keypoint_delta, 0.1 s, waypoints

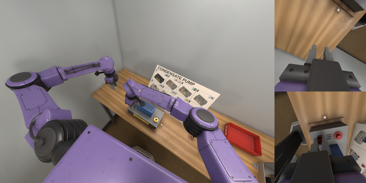R -31 589 316, 0 100 0, 56 0 83, 14. L -177 540 456, 1 100 0, -23 1 -97, 26. Base. Camera 689, 0 80 60, 100 0 0

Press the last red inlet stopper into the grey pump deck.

R500510500508500512492500489 L500500499500500501501500501 B500500500
